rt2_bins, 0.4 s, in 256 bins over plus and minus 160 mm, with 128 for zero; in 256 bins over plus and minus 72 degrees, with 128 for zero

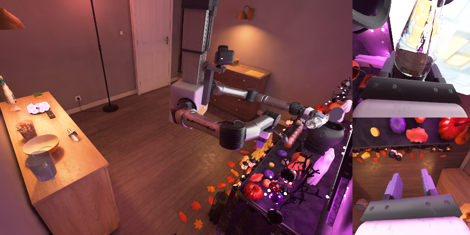R 501 -110 231, 1 0 -100, -17 -99 0, 46. L 808 253 285, 84 -55 0, -2 -4 100, 60. Base. Camera 416 -1041 896, -37 75 -55, 88 47 5

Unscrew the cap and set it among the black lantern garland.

0 89 84 144 128 128 128 131 128 128 129 127 129 128 103 128 128 128
